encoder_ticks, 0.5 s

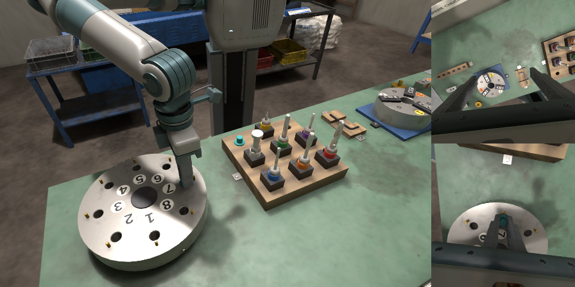R joints 107 41 -119 90 -78 72 -59, 661 -301 41, 0 0 -100, 97 23 0, 16. L joints 126 43 -110 80 114 -100 35, 639 348 314, 0 0 -100, 0 -100 0, 128. Torso joints 690. Camera 1037 -290 481, -73 12 -67, 19 98 -3
3261,2519,694,3078,1165,2871,1377,16,3482,2539,800,2961,3347,908,2443,128,690

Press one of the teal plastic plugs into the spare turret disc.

3264,2519,695,3078,1167,2874,1376,40,3483,2542,800,2966,3347,909,2446,128,691
